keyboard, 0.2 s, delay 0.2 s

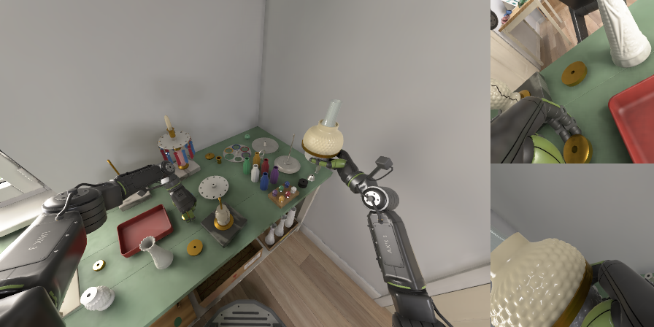R 258 375 453, -82 11 57, 57 0 82, 72, tips 15 5 124, 23 91 125, 5 93 125, -10 43 56, -22 41 51. L -256 652 367, 0 100 0, -71 0 70, 33, tips 16 -22 124, 24 -70 125, 6 -70 125, -10 -42 56, -22 -42 51. Base. Head 1 43. Camera 666, 0 68 73, 100 0 0

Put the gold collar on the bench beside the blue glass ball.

R> x15 L> r9 q1 z48 thumb 0 19 0 index -1 -19 -1 middle 0 -17 0 ring 0 1 3 little -1 0 3
